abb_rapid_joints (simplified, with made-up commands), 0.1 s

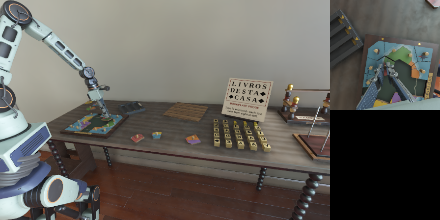R joints 9 34 -27 118 15 25 43, 397 -269 61, 2 -18 -98, -100 -7 0, 11. Torso joints 337. Base. Camera -556 -602 488, 91 -5 -42, -9 -99 -7
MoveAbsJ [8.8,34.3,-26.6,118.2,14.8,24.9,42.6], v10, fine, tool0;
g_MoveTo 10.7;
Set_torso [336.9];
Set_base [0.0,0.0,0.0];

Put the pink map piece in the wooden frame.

MoveAbsJ [9.2,34.8,-26.2,118.2,15.0,24.4,42.3], v30, fine, tool0;
g_MoveTo 6.7;
Set_base [0.0,0.2,0.0];
